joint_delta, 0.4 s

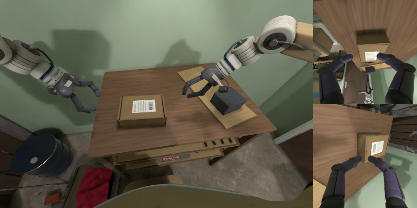R joints 99 53 -96 99 -56 28 60, 426 -197 177, 5 64 -77, 5 76 64, 14, tips 0 -15 146, 0 15 147. L joints 116 37 -124 93 -42 35 -28, 444 183 169, -1 -50 -87, 100 -7 4, 56, tips 0 36 135, 0 -36 136. Torso joints 528. Base. Head -9 50. Camera 96 -12 542, 63 -9 -77, -15 -99 0

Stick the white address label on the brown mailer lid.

done
